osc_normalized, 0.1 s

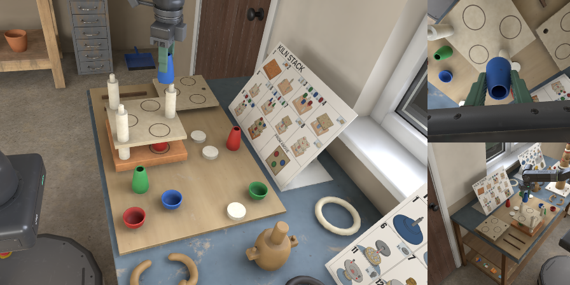R 515 164 288, 0 0 -100, 48 88 0, 35. Base. Camera 386 -615 724, 27 70 -66, 96 -25 13

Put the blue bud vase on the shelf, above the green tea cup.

[-0.057, 0.104, -0.039, 0.000, 0.000, 0.000, 0.47, 0.000, 0.000, 0.000]
